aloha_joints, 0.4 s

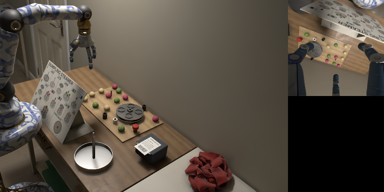R joints 31 10 29 87 -5 83 -82, 476 -43 1213, 1 0 -100, 16 99 0, 126, tips 0 -71 147, 62 35 147, -62 35 147. Torso joints 577. Base. Camera -181 -1222 1861, 58 62 -53, 77 -64 9
[0.539, 0.180, 0.508, 1.521, -0.085, 1.452, -1.439, 0.89, 0.000, -0.071, 0.147, 0.062, 0.035, 0.147, -0.062, 0.035, 0.147, 0.577, 0.000, 0.000, 0.000]

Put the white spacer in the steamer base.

[0.552, 0.226, 0.444, 1.601, -0.094, 1.289, -1.227, 0.71, 0.000, -0.061, 0.147, 0.048, 0.028, 0.147, -0.048, 0.028, 0.147, 0.577, 0.000, 0.000, 0.000]
